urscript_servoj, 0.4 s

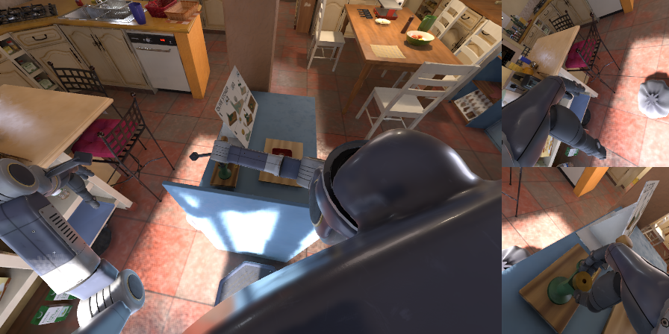R joints 44 42 -84 79 8 -68 68, 564 -217 992, 0 1 -100, 91 -42 0, 28, tips 15 25 124, 24 68 125, 7 69 125, -10 42 56, -22 42 51. L joints 0 37 -1 101 0 -101 1, 545 190 1209, 0 0 -100, -100 0 0, 96, tips 15 12 123, 21 -106 124, 4 -106 125, -13 -107 122, -28 -104 102. Torso joints 813. Base. Head -36 56. Camera 92 -42 1662, 46 -33 -83, -58 -81 0
servoj([0.7634, 0.7385, -1.4699, 1.3706, 0.1470, -1.1867, 1.1803]) # right
rq_move(180) # right
set_thumb([0.015, 0.025, 0.124]) # right
set_index([0.024, 0.068, 0.125]) # right
set_middle([0.007, 0.069, 0.125]) # right
set_ring([-0.010, 0.042, 0.056]) # right
set_little([-0.022, 0.042, 0.051]) # right
servoj([-0.0004, 0.6403, -0.0175, 1.7702, -0.0007, -1.7645, 0.0175]) # left
rq_move(0) # left
set_thumb([0.015, 0.012, 0.123]) # left
set_index([0.021, -0.106, 0.124]) # left
set_middle([0.004, -0.106, 0.125]) # left
set_ring([-0.013, -0.107, 0.122]) # left
set_little([-0.028, -0.104, 0.102]) # left
set_torso([0.813])
set_base([0.000, 0.000, 0.0000])
set_head([-0.6198, 0.9706])

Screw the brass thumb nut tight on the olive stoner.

servoj([0.2774, 0.8059, -1.1128, 0.9941, 0.0959, -1.6888, 1.9233]) # right
rq_move(221) # right
set_thumb([0.017, 0.042, 0.120]) # right
set_index([0.023, 0.061, 0.123]) # right
set_middle([0.006, 0.062, 0.123]) # right
set_ring([-0.011, 0.042, 0.056]) # right
set_little([-0.021, 0.042, 0.051]) # right
servoj([-0.0009, 0.6417, -0.0176, 1.7696, -0.0006, -1.7653, 0.0181]) # left
set_base([0.000, 0.000, -0.0002])
set_head([-0.6184, 0.9700])
